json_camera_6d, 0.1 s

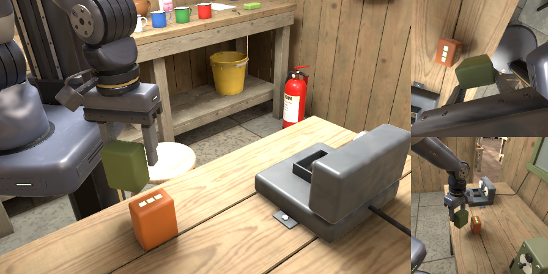R -121 30 567, 7 86 50, -96 -8 28, 60. Camera 405, -6 -86 -50
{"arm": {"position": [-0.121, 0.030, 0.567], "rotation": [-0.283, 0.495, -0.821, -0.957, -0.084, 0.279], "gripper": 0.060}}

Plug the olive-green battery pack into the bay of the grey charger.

{"arm": {"position": [-0.086, -0.005, 0.560], "rotation": [-0.117, 0.503, -0.856, -0.991, 0.000, 0.136], "gripper": 0.050}}
